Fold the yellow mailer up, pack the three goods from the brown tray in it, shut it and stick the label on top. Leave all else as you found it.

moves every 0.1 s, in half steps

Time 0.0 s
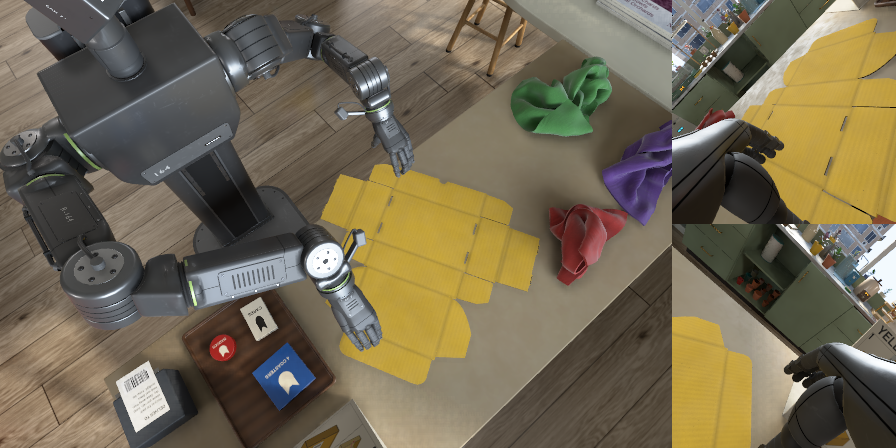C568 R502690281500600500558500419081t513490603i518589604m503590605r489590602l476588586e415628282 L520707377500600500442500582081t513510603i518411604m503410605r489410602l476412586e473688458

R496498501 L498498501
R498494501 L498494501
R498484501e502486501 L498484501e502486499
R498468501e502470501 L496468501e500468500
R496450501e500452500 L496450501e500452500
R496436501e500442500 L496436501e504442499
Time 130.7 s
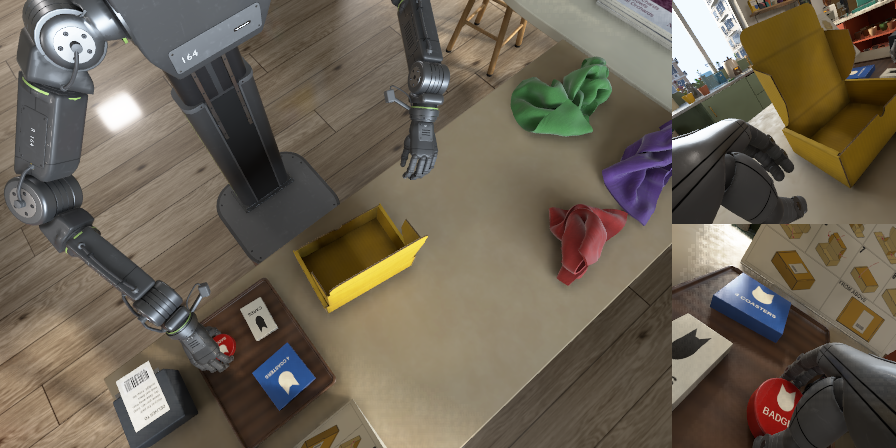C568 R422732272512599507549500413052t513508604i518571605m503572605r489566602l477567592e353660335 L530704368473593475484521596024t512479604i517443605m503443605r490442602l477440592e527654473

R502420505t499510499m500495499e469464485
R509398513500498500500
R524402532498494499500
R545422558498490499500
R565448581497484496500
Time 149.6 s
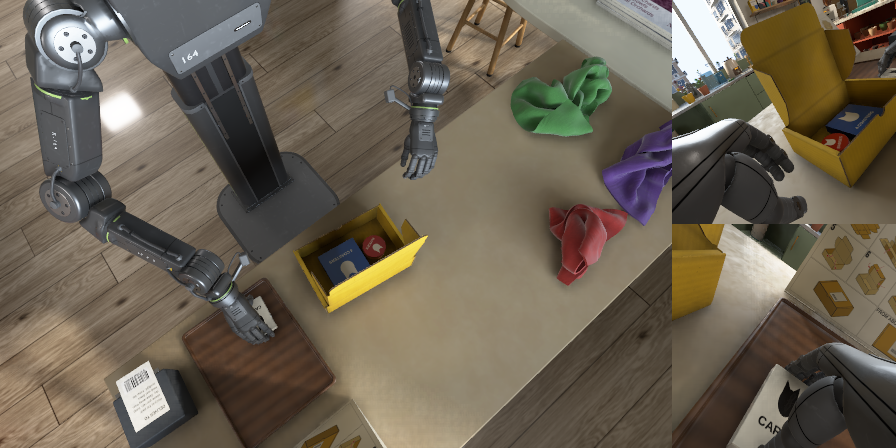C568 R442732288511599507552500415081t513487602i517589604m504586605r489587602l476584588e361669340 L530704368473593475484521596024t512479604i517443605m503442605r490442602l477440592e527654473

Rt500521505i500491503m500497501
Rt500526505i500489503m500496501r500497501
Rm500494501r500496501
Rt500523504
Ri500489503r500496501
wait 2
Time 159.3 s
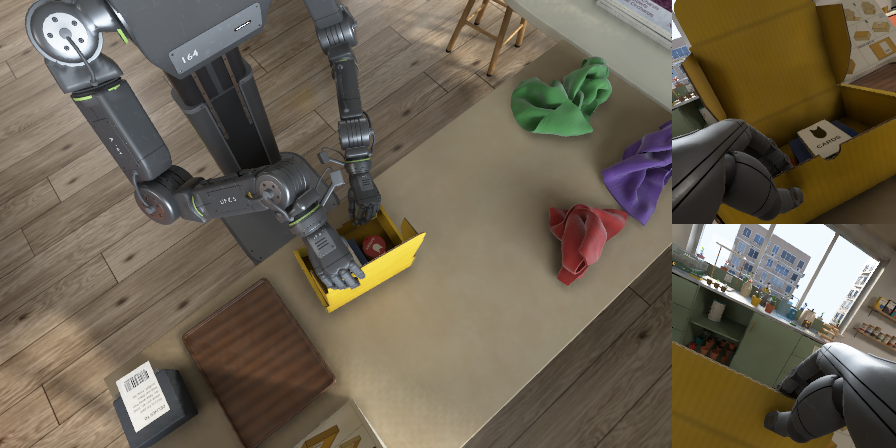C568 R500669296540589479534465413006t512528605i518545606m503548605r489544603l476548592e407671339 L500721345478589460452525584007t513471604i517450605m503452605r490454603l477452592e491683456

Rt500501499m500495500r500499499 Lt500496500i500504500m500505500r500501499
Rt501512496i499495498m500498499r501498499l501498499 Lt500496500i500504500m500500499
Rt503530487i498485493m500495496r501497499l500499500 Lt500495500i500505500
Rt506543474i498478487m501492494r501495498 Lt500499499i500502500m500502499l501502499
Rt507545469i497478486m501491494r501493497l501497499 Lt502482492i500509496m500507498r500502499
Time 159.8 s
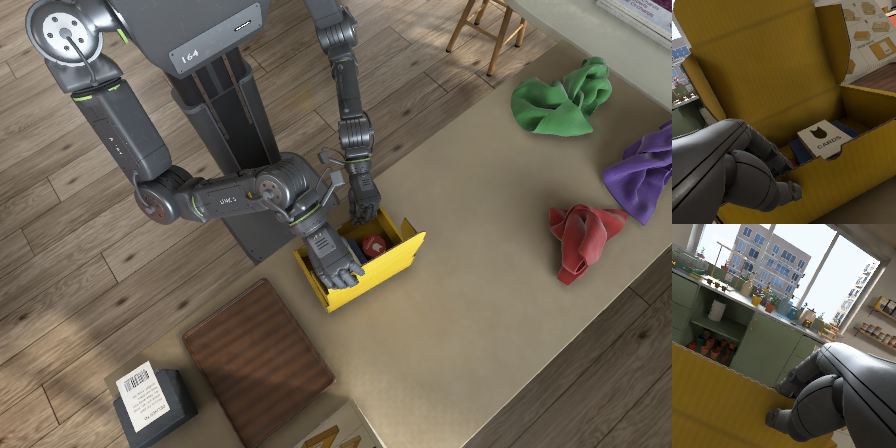C568 R500669296539590479534465413000t513530605i519541605m503543604r490544602l477548592e407671339 L500721345478589460452525584001t513467605i517454606m503454605r489455602l476455592e491683456

Rt507543470i496478487r501492496 Lt504467480i499518490m501511495r501504498l501503499
Lt507459470i498523486m501513493r501505498
Ll501503499
Ri498477486m497490494 Lt506462472m500513493l501504499
hold
hold
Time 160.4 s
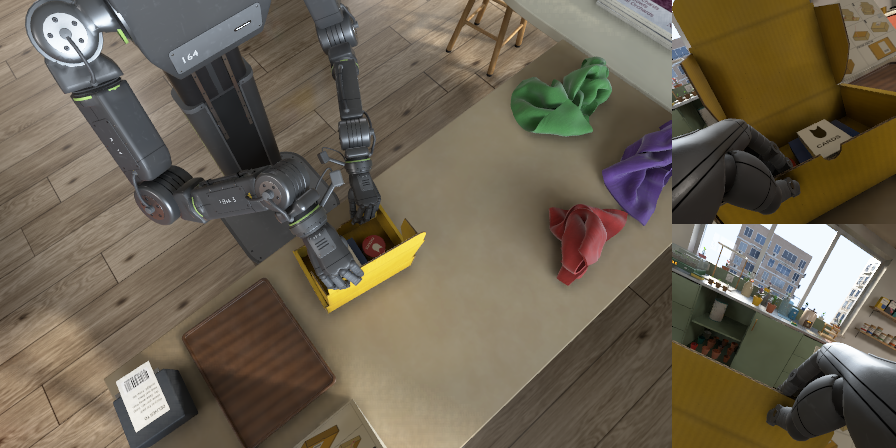C568 R500669296539590480535465413000t512532604i517541605m507543604r489544602l477548592e407671339 L500721345477589460453525584000t514464603i518455605m504456605r490456601l476456592e491683456

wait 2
L499504502
R496498505498500499500 L500508500m501513492l502504498
R490498515491500496500t508542471i498478487r502491495l502496499 L497512501
R483500525484500492500 L497514501
R478502536478500487500 L497514501
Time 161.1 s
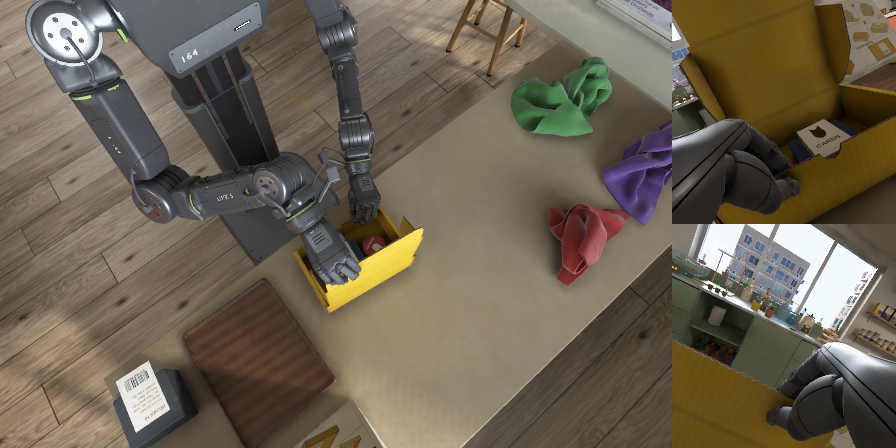C568 R498669299541588476535460415000t513532604i518541605m507543604r490543602l478548592e405672340 L500722344478589460453526584000t514464603i518455605m503456605r490456601l477456592e491682456

R476502540474498485500
R476504540472498484500e448528528
R477504538470498483500m497489493r501492496e448524528
R482506533470498483500
R483508530472498484500
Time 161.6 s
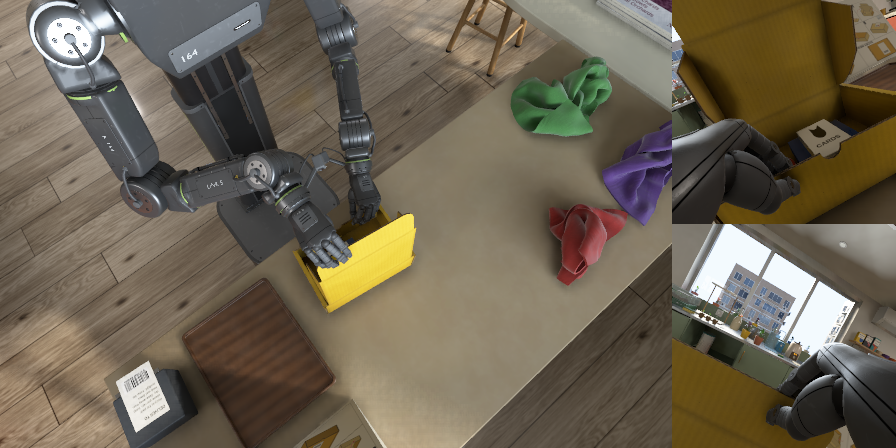C568 R494669306551577460531441426000t513532604i518542605m506543604r490543602l478547591e395677346 L500722344478589460453526584000t514464603i518455605m503456605r490456601l477456592e491683456

R484510528472498484500m499490494
R485512526472498484500 Lt505463473m501514492r500505498
R487514522471498486500t508541471m500492495l502497499
R489518519470496488500m503495497
R489520517470496488500
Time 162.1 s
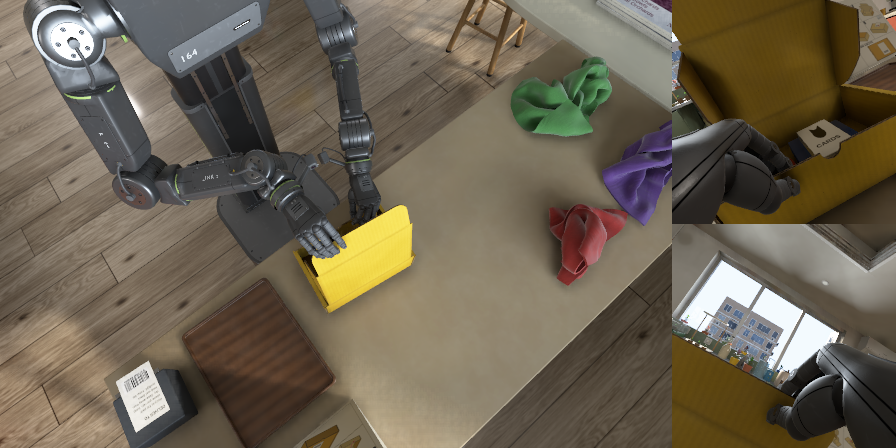C568 R492671310558563448527425439000t513533604i518543605m503543604r490543602l478547591e388681352 L500722344478589460453526584000t514464603i518455605m504456605r489456601l477456592e491683456

R490524515469494490500t507540472m502493496l501497499
R491526514469494490500t507540473i498476486m500490495
R493528510469494490500e475504515 Lt504464474i498523486r501506498
R496532505469496490500e483502507
R498534499471496490500t506538474i497475485m503493496r501492496
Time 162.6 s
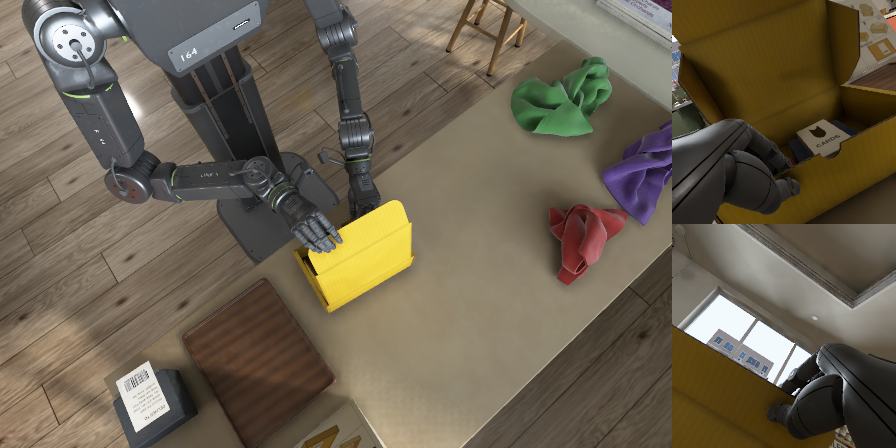C568 R490674313565546439523412458000t514535603i518544606m501544604r490543602l478546591e382682356 L500722345478589460453527584000t514464603i518455605m504456605r489456602l477456592e491683456

R503536495471498490500
R504538491471498490500i497474485m503491495l500498499 Lr502507497
R506538487471498490500t506537475m501489494r502491495
R507536486471498490500
R511536483470498492500t506538474i497475485m498488493r501492496l499501501
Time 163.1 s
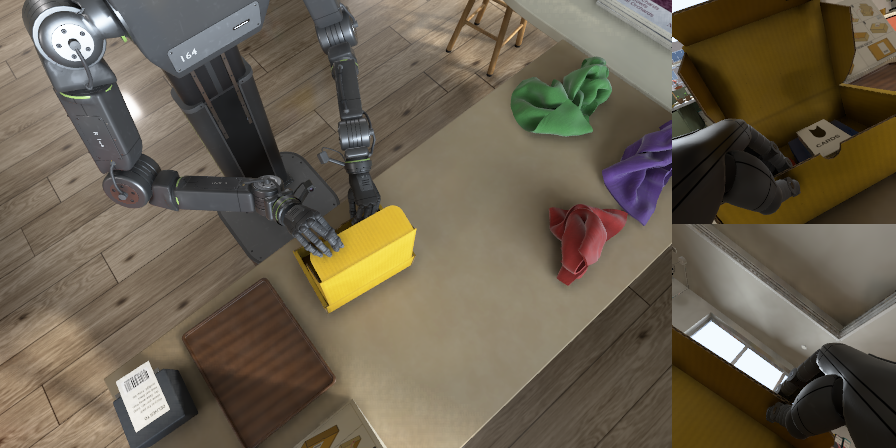C568 R491679312568527432517404479000t514534604i518543605m507543604r491542601l478544590e382681353 L500722345478589460453526584000t514464603i518455605m504456605r490457602l477456592e491683456

R513536478470500492500i497476486m497488493r500494497
R516536472470500492500
R518538469472502493500t506539473m499490494l500499500
R521540461473502496500
R523540458479502498500
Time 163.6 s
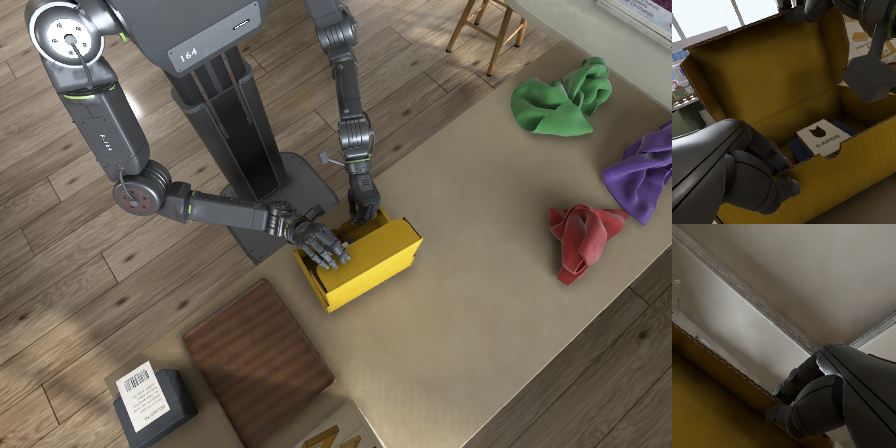C568 R494684307569508428511401500000t514534604i518544606m508545604r489543601l477545591e390678347 L500722345478589460453526584000t514464603i518455605m504456605r490456602l477456592e491683456

R519534465486502502500t506538474i497475485m497485492
R511524478t504531483i498480490m496486492r501495497
R499512497505502507500t501511496i499492497m499496498r501498499
R491500513518500509500t500499500i500499500m502500500r500499500l500501500 Lt504464475i498523487m500515491
R482488527531500515500t500499500i500500499m502500500r500501500l500502500
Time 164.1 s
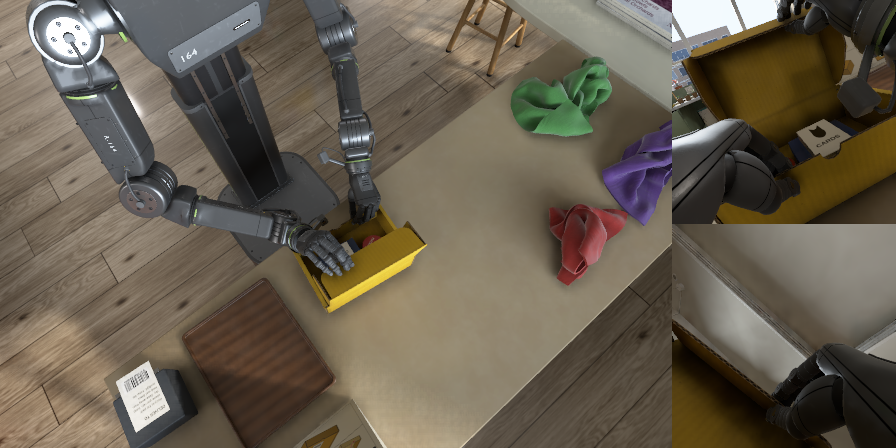C568 R495686305569508428513401502002t513532604i518547607m507547605r489545602l477545591e394678345 L500722345478589460453526584000t514464603i518455605m504456605r490457602l477456592e491683456

R479476534539500517500t500498500i500500499m501501499r500501499l500503500
R482470533539500517500t500498499i500501499m501502499r500501499l500503500
R485472526534500512500t500495500i500507499m500506500r500505500l499507500
R489474517531500510500t499489501i500513499m499511501r500511500l499512501
R492476512529500510500t499485501i500520498m499513501r500520500l500516501 Lt502471484i498518491m500511494r501505497l501503499
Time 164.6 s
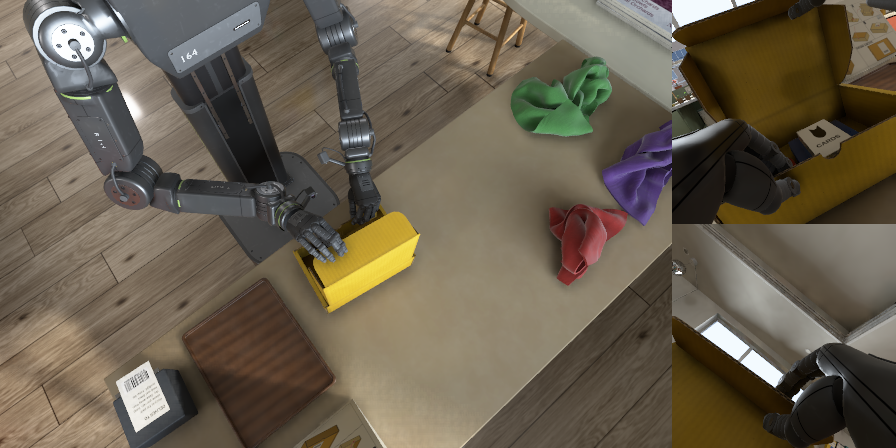C568 R491681311567532433523405478020t513524605i518556605m507557605r489554602l476556592e383681352 L500722345478589460453526584000t514464603i518455605m504456605r490457602l477456592e491683456

R494476508529500510500t499483500i499524497m498516500r500522499l499516501 L500512500t500489496i499506498m500504498r500502499l500501500
R498476504527500509500t500482500i499518499m499515500r501519500l500517499 L499510502t500501500i500499500m501500500r500499500l500499500
R499476502527502509500t500482500i499512501m499517500r501516500l500516497 L499508502i500499500m501499500r500499500l500499500
R501476498527502509500t500481499i500509502m499519499r500512500l501515495 L497504501t500501500i500498500m500498500r500498500l500498500
R503478504531504509500t500484498i500509501m499518498r500510500l501512495 L498496499t500502500i500498500m500498500r500498500l500498500
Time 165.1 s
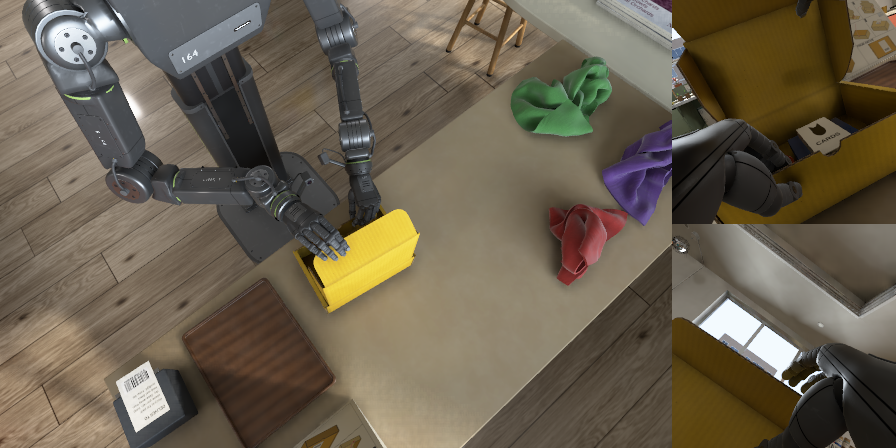C568 R491678311564549440529413460074t512496605i517582605m505584605r490582602l477582589e381682357 L500723344477589460452525584001t514467604i518452605m504454605r490455602l477454592e491683456

R504478511537506507500m498510499 L497490501t499506500i500495500m501494500r500493500l500493500
R505486512538506509500i500505499m498503500r500505500l500504498 L499490502t499513500i500489500m500489500r500491500l498487500
R509494509536504513500r500504500 L498486504t499514500i500489500m499488500r500488500l500489500
R512500503534500517500 L497464505t499509500m499491500r500490500l500492500
R514502503533500518500 L497440510t500501500i500499500m499499500r500497500l501497500
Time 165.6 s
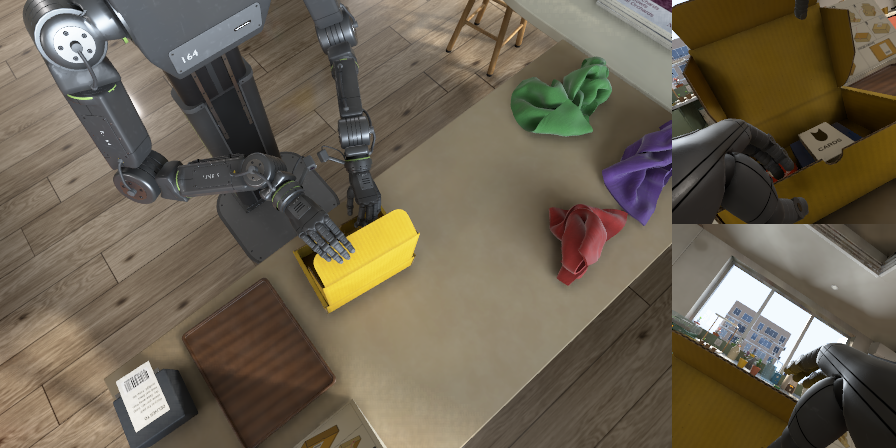C568 R493676313558567453533428439081t512489603i518589604m503590605r489590602l477588586e386682357 L500719345478589460452525584028t513481604i518440605m504440605r490441602l477440592e491683456

R517504502531498519500 L509430513499506497500t500504500i500496500m500496500r500495500l500494500
R517502502529500519500 L525438517499514497500t500509501i500491500m500491500r499490500l500490500
R520504501526500515500 L555456520498528495500t500515500i500485500m500485500r500486501l500487500
R521504499524500514500 L581470522499538493500t500517500i500483500m500483500r500483500l500486498
R521506499521500512500 L604480524497546492500t500518500i500482500m500482500r500483500l500487496
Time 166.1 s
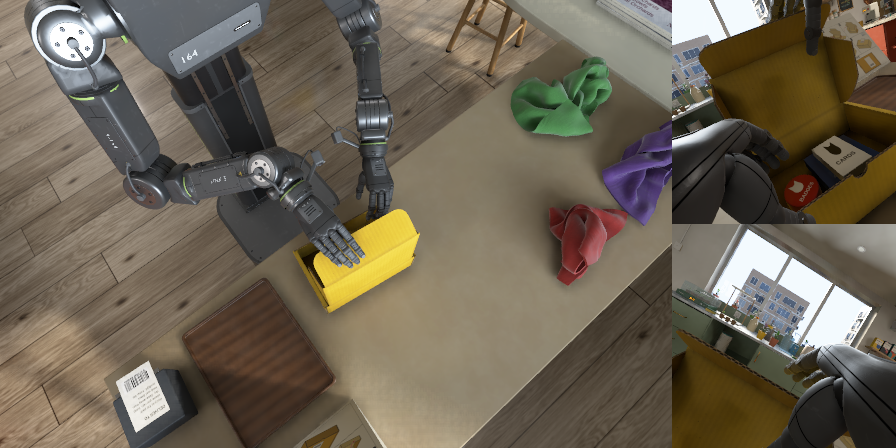C568 R496678313549581467541445427081t512489603i518589604m503590605r489590602l477588586e393681352 L508709348475590463466527590061t513497605i518423606m503424605r490423603l477423591e505677460

R516504499517500511500 L617484526497548492500l500490496
R511502501 L626486528499548493500r500493500l500493497e640378491
L628484529500544491500
R499500502502500501500 L611482523497538492500
L586482515495532493500
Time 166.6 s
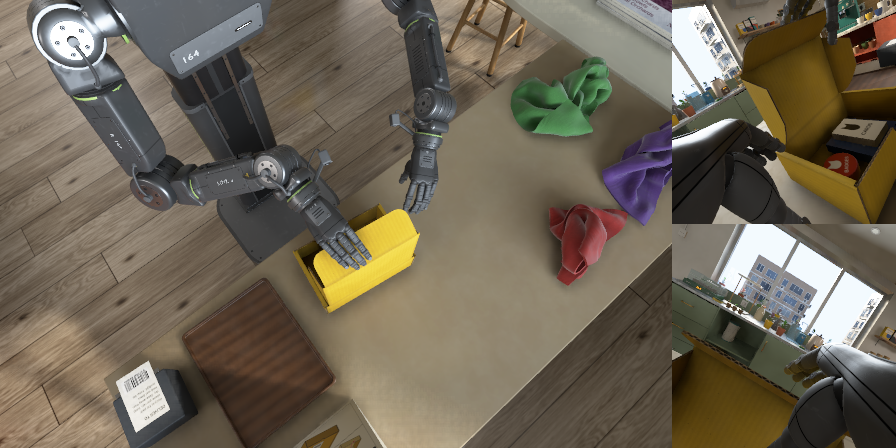C568 R499678313546584472543452424081t512489603i518589604m503590605r489590602l477588586e397680351 L531706353470591472497529596080t513507604i518414605m504414605r490413602l477415587e530656459

R496500500 L551488509
L524492505496512498500
hold
hold
hold
hold
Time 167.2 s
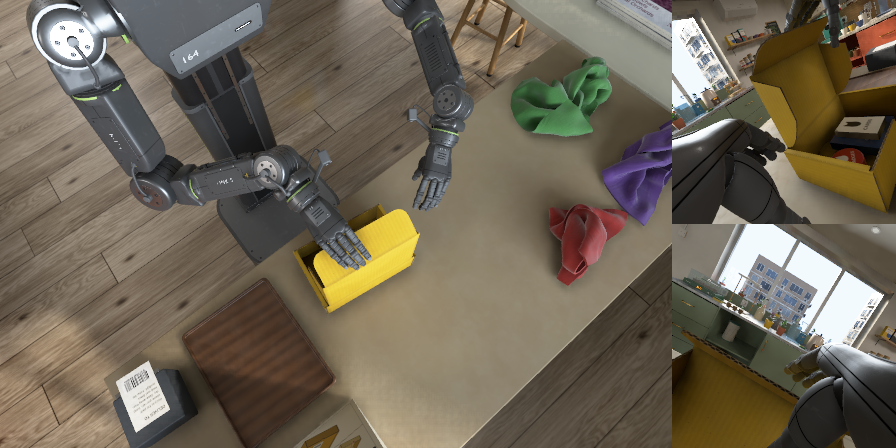C568 R499678313546584472543452424081t512489603i518589604m503590605r489590602l477588586e397680351 L536705354468591472505531595080t513507604i518414605m504414605r490413602l477415587e531656457

R504500497507500504500
R511502496514500507500
R517504493522500511500
R519506494522500513500
R515514492522500513500e534484481
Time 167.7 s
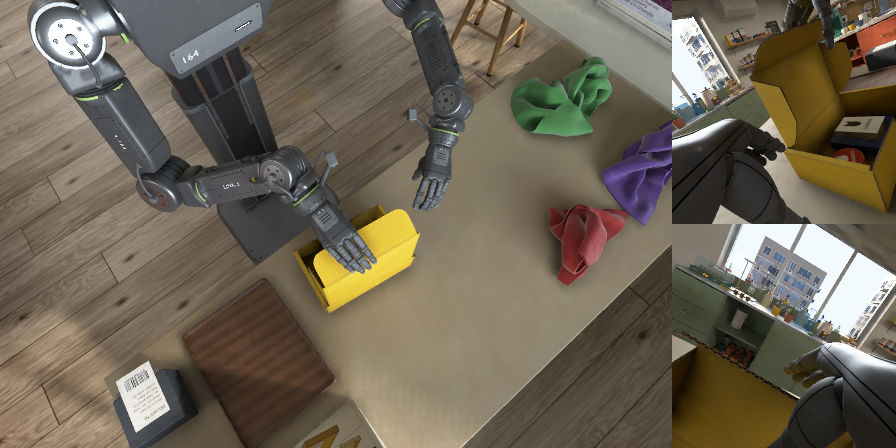C568 R501680312541589482545463419081t512489603i518589604m503590605r489590602l477588586e402678349 L536705354468591472505531595080t513507604i518414605m504414605r490413602l477415587e531656457

R511522496519500511500
R502528505516500508500
R491530518513500506500
R479528534509500504500
R471524546507500504500
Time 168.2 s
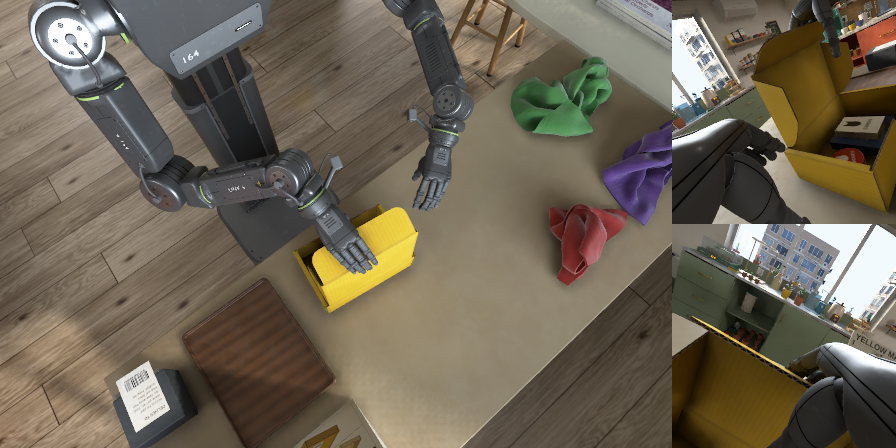C568 R501685316536593491547474416081t512489603i518590604m503590605r489590602l477588586e404678349 L536705354468591472505531595080t513507604i518414605m504414605r490413602l477415587e531656457

R466524557
R463528562505500503500
R461536566507500504500
R460542567510500507500i500498501e463516535
R460546567515500510500i500497501l499499501e466514533
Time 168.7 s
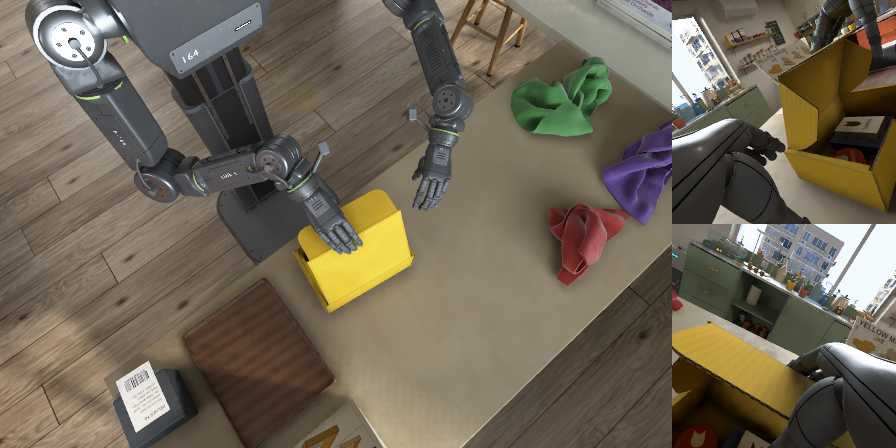C568 R494691328534594494547478415081t512489603i518590604m503590605r489590602l477589585e397682356 L536705354468591472505531595080t513507604i518414605m504414605r490413602l477415587e531656457

R461550566519500511500 L498500495
R466548557523500511500 L503512470501502503500
R472542544522500511500t500508502i500501500r500501500l500498501 L508526442502504505500
R482530527518500509500t500510501l500495503 L514542407502506510500
R490518511513500506500t500509501m500499500l501492504 L518552386501506512500
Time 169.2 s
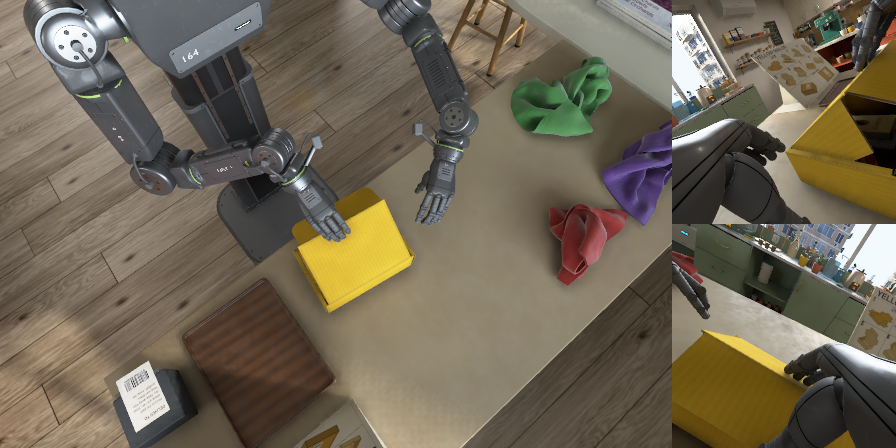C568 R488699337528596506548492413081t513495604i518589604m503592605r490592601l476586587e393684362 L537709347465590473506530595080t513507604i518414605m504414605r490413602l477415587e530659447

R496508503509500504500t500506500i500501500l500494503 L515554383501506512500
R499502497507500504500t500501500i500499500r500498500l500501499 L513550391501506512500
R500498496505500503500t500507501i500495502m500497501r500498501 L496544409501506507500
R501498494505500503500 L473540429500504504500
R504496493505500503500t500508501i500495502m500496501r500499500l500501499e517500506 L452540448
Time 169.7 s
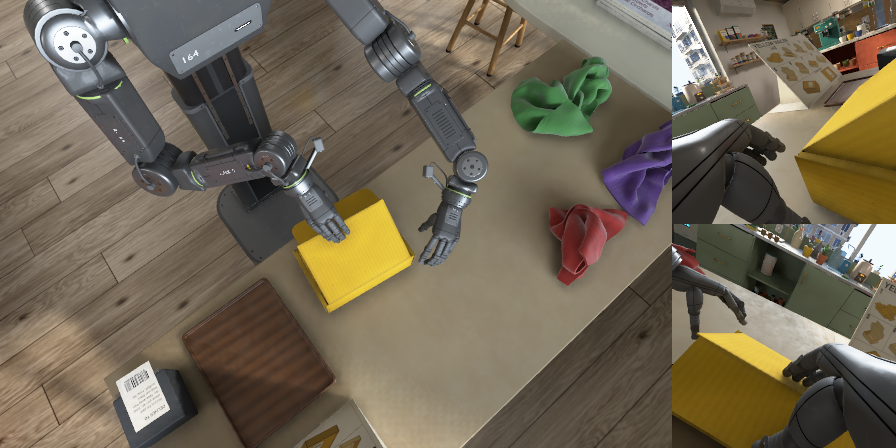C568 R488700337525596511548497413069t513505605i518585606m504589605r490591602l477581589e394683361 L538720325456587475507531595080t513507604i518414605m504414605r490413602l477415587e521658412

R504498491505500503500t500505500r500498501e525504526 L440540464
R504498491505500503500m500497500e526506533 L444532482
R504500491t500504499i500497500m500496500l499500500 L454520502
R504504493495500497500t500494499i500495499m500488500r500487500l499498501 L469508514
R504510493482500491500i500496498m499487500 L482502514500500500500
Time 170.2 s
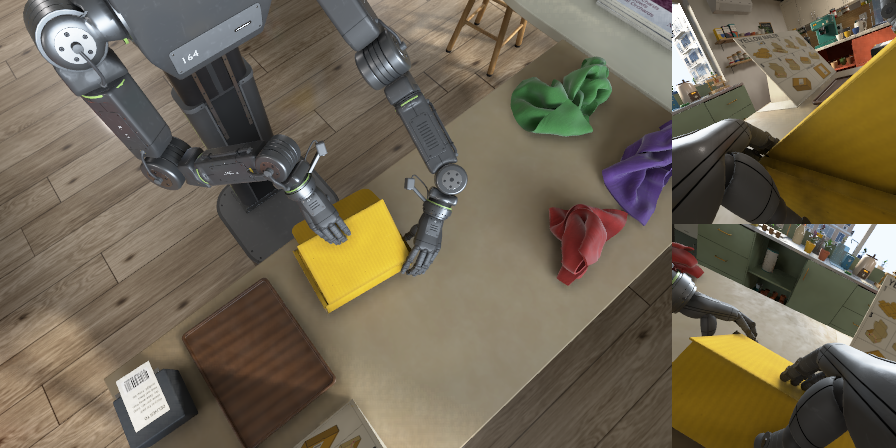C568 R490700335524596512548499413059t513507605i518577607m504581605r490582603l477578591e397684366 L529725323457587476508530595080t513507604i518414605m504414605r490413602l477415587e516661410

R503516495472500484500i500498497m499488500
R501520494465500481500i500499498m500492499r500496499e458504508
R502522492463500480500i500499500e457500492
R505524489467498482500e463496475 Li500501500
R507524486476498486500i500500501m500502501e477494464
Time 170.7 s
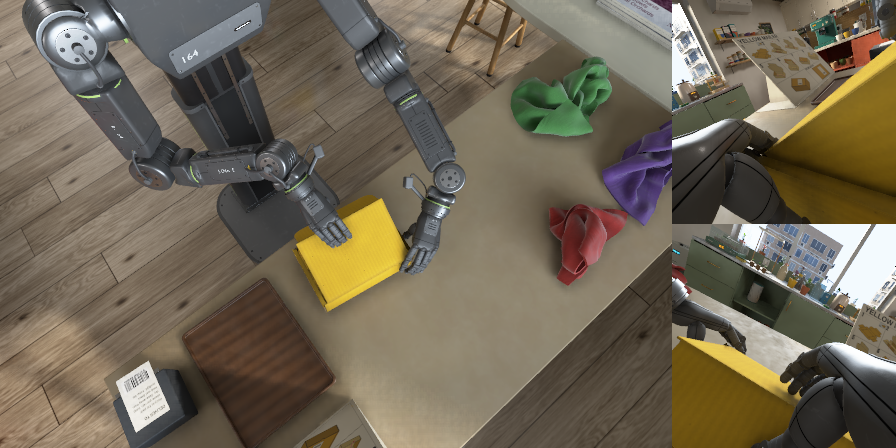C568 R491704333535593491547474416059t513501604i518575605m504570604r490575602l477578591e391685366 L528725324457587476508530595080t513507604i518414605m504414605r490413602l477415587e516662411

R510522480m500504501r500501500e490492462 Li500501500
R511518477495500496500t499503501m500505501e503492466
R512514475503500499500
R511510477507500504500t499505501
R511508478511500505500
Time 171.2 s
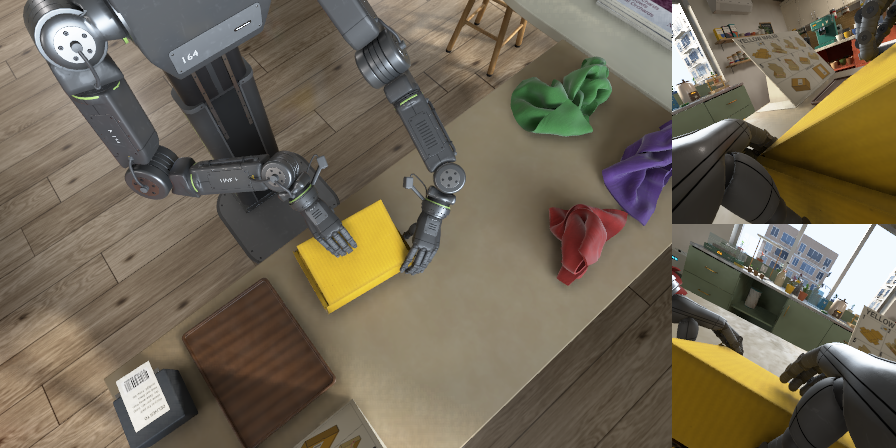C568 R493707328537592490547472416064t512499604i518576605m504576606r490576602l477578591e390683360 L529725323457587476507530595080t513507604i517414605m504414605r490413602l477415587e516662411

R507504486511500505500t500507501
R504502491t500508501
Rt501509501
Rt501509500
Rt501509500 Li502502501
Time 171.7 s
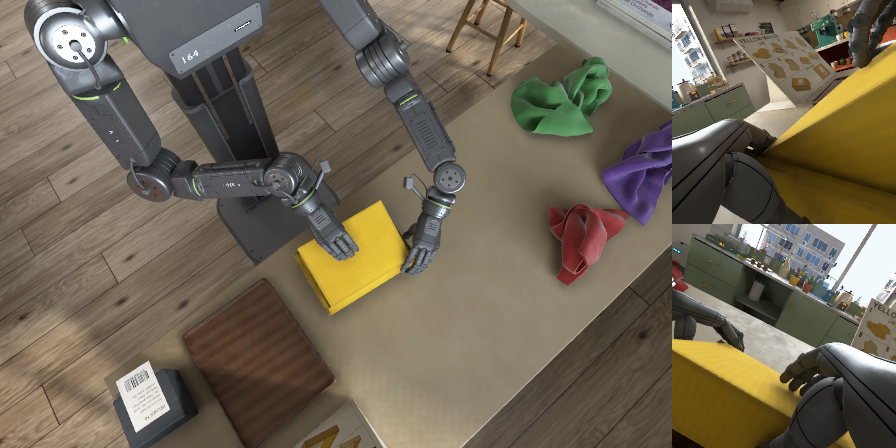C568 R494708327535594494548477415063t511501604i518576605m504576606r490576602l477578591e392683358 L529725323457587476507530595080t513507604i517413605m504414605r490413602l477415587e516662411

Rt502509500
Rt502509500 Li502503501
hold
Li502504501
hold
Rt502506501 Li502503501
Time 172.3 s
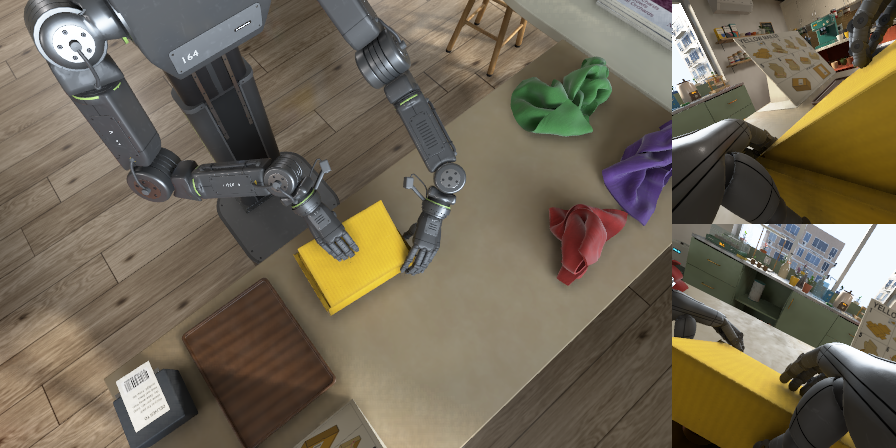C568 R494708327535594494548477415059t512504604i518576605m504576606r490576602l477578591e392683358 L529725323457587476507530595080t513507604i517414605m504414605r490413602l477415587e516662411

R501500498498500499500
R500502496496496498500
R500506496495496497500 Li502503501
R499510497493496496500
R496510503491498496500
R495512506492500494500
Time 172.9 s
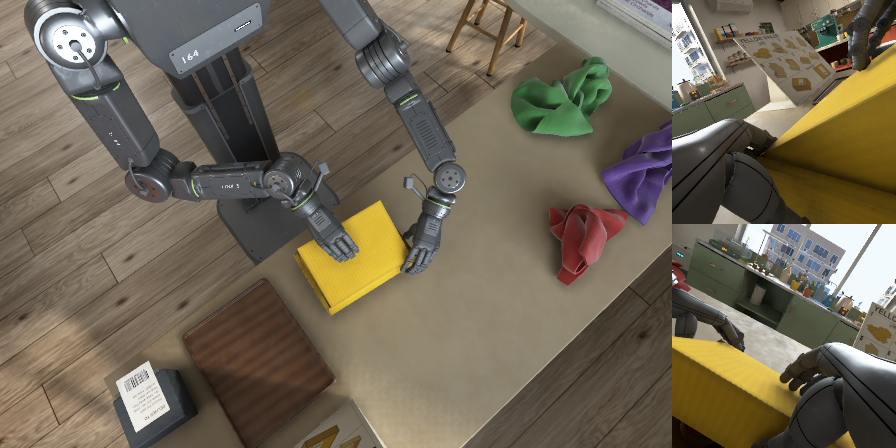C568 R494709326536593492549474417060t513503605i518576605m504576606r490576602l477578591e391683357 L529725323457587476507530595080t513507604i517414605m504414605r490413602l477415587e516662411

R493512510 Li502504501
R492512512494500495500t501506500
R494512513493500496500
R493512514493500496500t500504500i500501500m500499500l500501500
R493512514502500501500t500497501i500507500m500505500r499505500l500505498 Li502502501
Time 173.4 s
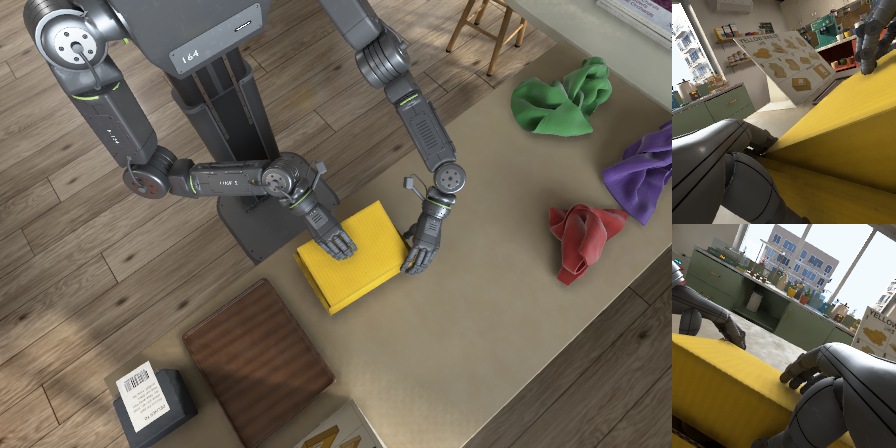C568 R493711328539591487548468418061t513504605i518576605m504579606r490578602l477578591e389684360 L529725323457587476507530595079t513507604i518416605m504414605r490413602l477415587e516662411

R491508513513500506500t500490500i500509500m499511499r499512500l500509496 Li502501501
R491506513522500513500t500488499i500508500m499512499r500512500l500509496
R491506513528500516500t500490498i500506499m500509499r500510500
R490508515530500517500t500495499m500502500r500503500 L508490502i500502500
R490512515531500518500m500498501r500499500 L523476502500498500500i499502500
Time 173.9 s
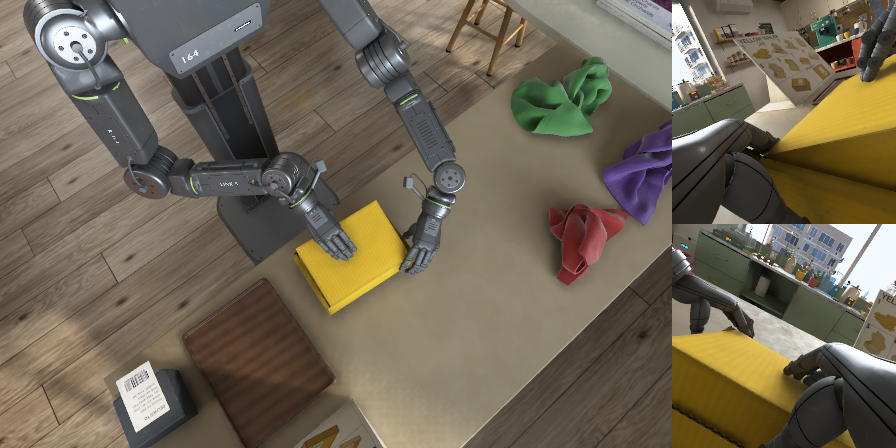C568 R491713331532595499550482415081t513490603i518588605m503593604r490594601l477587586e390683359 L529725323457587476507530595079t513507604i519415606m504414605r490413602l477415587e516662411

R491514513528500516500m500496501r500497501e518494482 L543458512500496500500
R492512512524500514500m500494501r500496501 L558444528i499497499
R494512513519500511500m500493501r500495501 L562434550500496500500i499495499e552486567
R495512511515500510500m500493502 L563428571i499493498l499501500e557484588
R496510507510500507500 L548432588501494498500t500494500i500500499m500506500r500505500l500505502
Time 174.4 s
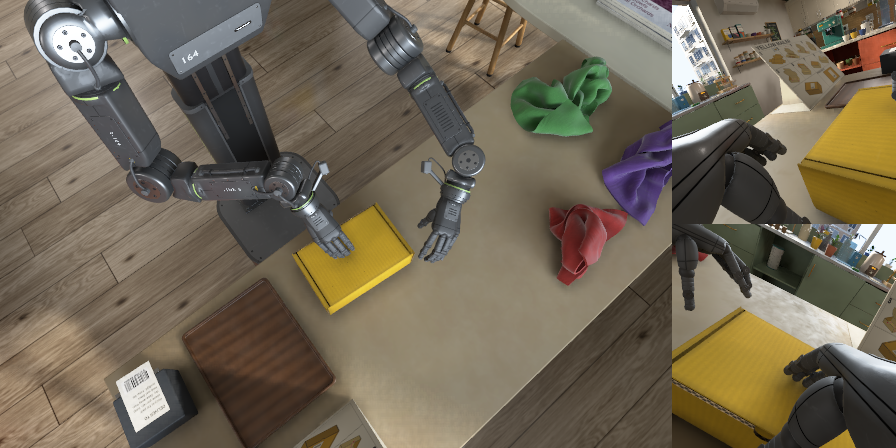C568 R490715334523596514551501414081t513490603i518588605m504589605r490590602l477587586e392682357 L540715329458587475505530595079t513507604i518416606m504414605r490413602l477416588e524660421

Rm499496501r500498501 L524440601504490495500t500488500i500508500m500512500r500511500l500509504
R494490504502500501500 L491456609508482493500t500489500i500511500m500512500r500511500l500512503
R490464506498500499500m499496501r499497501l500501499 L462468615511476492500t500490500i500510500m500512500r500511500l499512501
R474442503492500494500t499505501i500494501m500493500r500493500l500497502 L438476619511474492500t500489500i500510500m500512500r500511500l500511500
R450430493481500489500t499510501i500488501m500491500r500489500l500493504 L426480620511472492500t500488500i500510500m500512500r500511500l500510499
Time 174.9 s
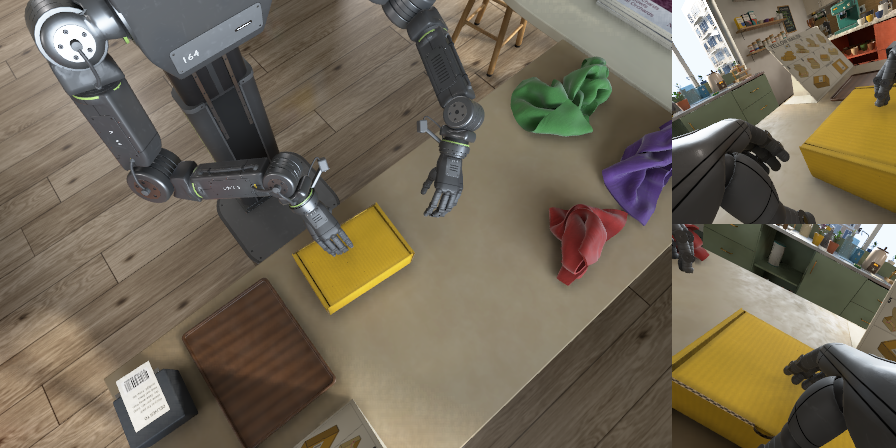C568 R489711334523596515551501414081t513491604i518587605m503585606r489586603l477587586e392682357 L540707351466591475494525597048t513491605i518429606m504432605r490429603l477434592e532656452

R418436480472500484500t500510501i500488501m500489500r500490499 L427482609508474493500t500490500i500510500m500511500r500512500l500504500
R391442469464500478500t500512500i500490500m500488500r500489500l500493503 L436484589507478495500t500492500i500506500m500505500r500505500l500503500
R375444459459500475500t500511500i500490500m500488500r500489500l500491503e346474496 L453488559t500497500i500507500m500503500r500505500
R365446457455500474500t500511500i500491500m500488500r500488500l500490502e333458501 L471492532503494499500t500497499i500505499m500502499e503476530
R364446456455500474500t500511500i500490500m500490500r500489500l500489501e330442506 Lt501487497i500510498m500505499
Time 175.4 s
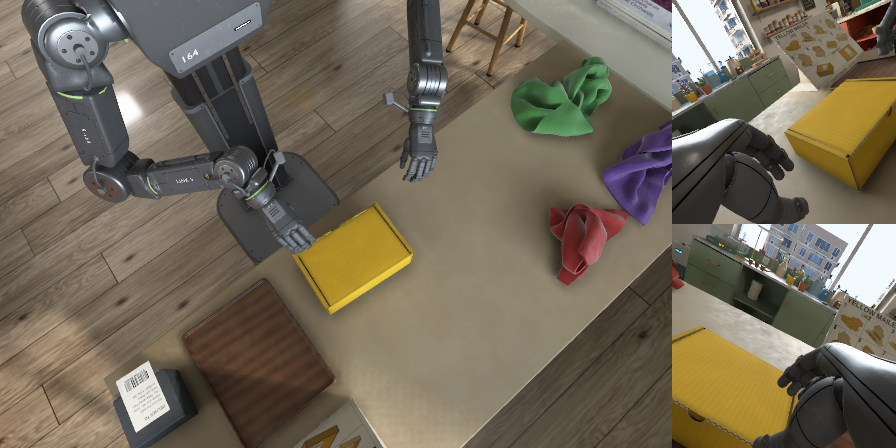C568 R469699328536593492549474417046t513509605i518568606m503567606r490568602l477573592e367679357 L529704367473593475482521596026t513480605i518442606m504442605r490441603l477440592e533646471

R365446458455500474500t500509500i500495500m500494500r500495500l500489500e333428519 Lt500499500i500501500m500501500
R378450463459498475500t500503500i500495500m500497500r500497500l500496500
R399456471463498480500t500503500l500497500 Lm500498501
R429470481474498485500t500503499i500496499m500498499
Rt500502500i500499500m500499500 Lm500499500
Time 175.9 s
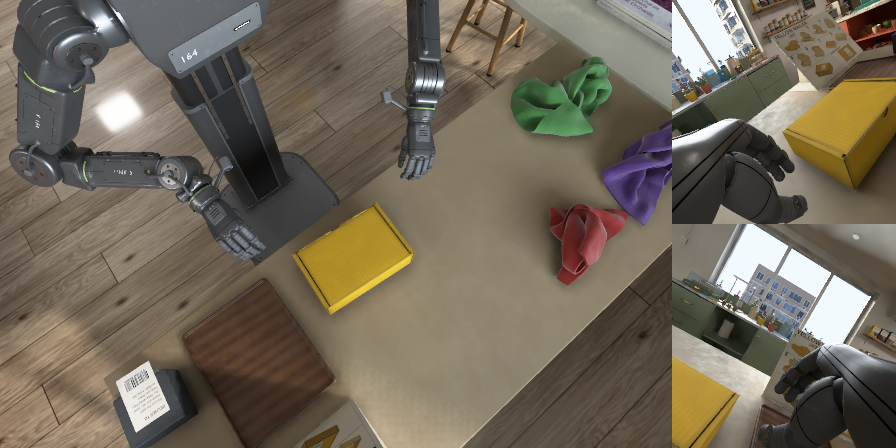C568 R447690319550581469543446427031t513517605i518560606m503561605r490561602l477564592e340666361 L529704368473593475482520596023t513479605i518443606m504443606r490442603l477440592e534645471

R482494496
R494498499496500498500i500501500m500501500
hold
hold
hold
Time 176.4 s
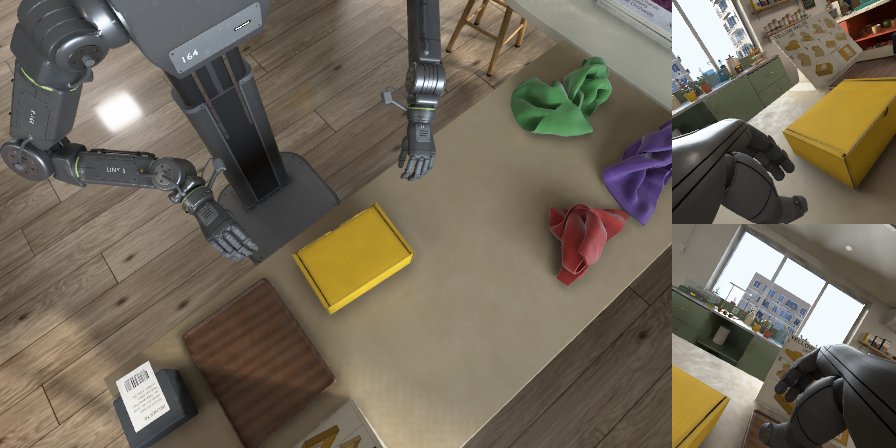C568 R445689319551579467542443429030t513518605i518560605m503561605r490561602l477563592e338665363 L529704368473593475482520596024t513479605i518443606m504442605r490442603l477440592e534645471

hold
hold
B500495500
B500483500
B500471500
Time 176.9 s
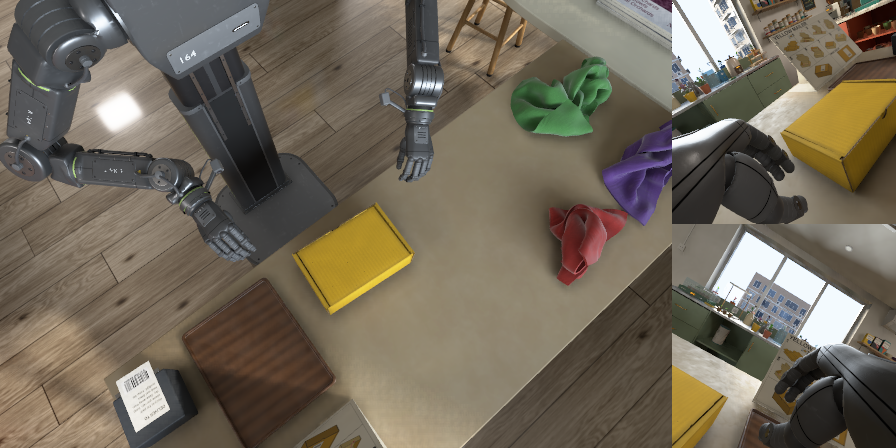C568 R444689318551579466542443430030t513518605i518560605m503561605r490561602l477563592e336665361 L528704367473593475482521596024t513479605i518443606m504442605r490442603l477440592e532645470

B500467500
B500474500
hold
hold
hold
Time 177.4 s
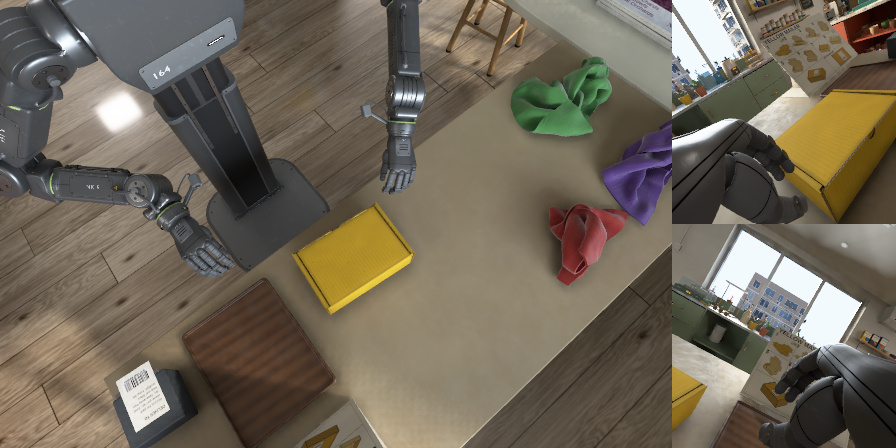C568 R435689311551579467542443429030t513518605i518560605m503561605r490561602l477563592e328665355 L519704360474593475482520596024t513479605i518443606m504442605r490442603l477440592e524645464

hold
hold
hold
hold
hold
